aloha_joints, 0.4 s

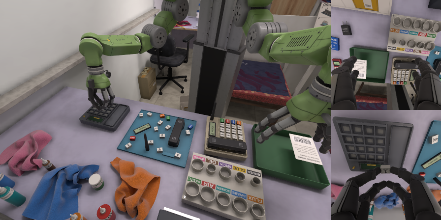R joints 9 -11 56 59 152 112 22, 549 -231 105, 22 12 -97, -41 91 1, 17, tips 18 -17 146, 18 16 146, -18 6 146, -18 -5 146. L joints 37 -26 91 50 118 150 -164, 393 430 217, 0 0 -100, 42 -91 0, 126, tips 18 74 147, 18 -74 147, -18 -74 147, -18 74 147. Torso joints 764. Base. Camera 805 339 579, -57 -47 -68, -61 79 -3
[0.642, -0.458, 1.580, 0.865, 2.065, 2.619, -2.856, 1.00, 0.018, 0.074, 0.147, 0.018, -0.074, 0.147, -0.018, -0.074, 0.147, -0.018, 0.074, 0.147, 0.152, -0.197, 0.980, 1.028, 2.654, 1.954, 0.378, 0.14, 0.018, -0.017, 0.146, 0.018, 0.016, 0.146, -0.018, 0.006, 0.146, -0.018, -0.005, 0.146, 0.764, 0.000, 0.000, 0.000]

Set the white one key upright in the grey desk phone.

[0.643, -0.460, 1.581, 0.866, 2.064, 2.619, -2.857, 1.00, 0.018, 0.074, 0.147, 0.018, -0.074, 0.147, -0.018, -0.074, 0.147, -0.018, 0.074, 0.147, 0.175, -0.150, 0.852, 1.004, 2.713, 1.781, 0.517, 0.02, 0.018, -0.009, 0.144, 0.018, 0.004, 0.142, -0.018, -0.006, 0.140, -0.018, 0.008, 0.140, 0.764, 0.000, 0.000, 0.000]
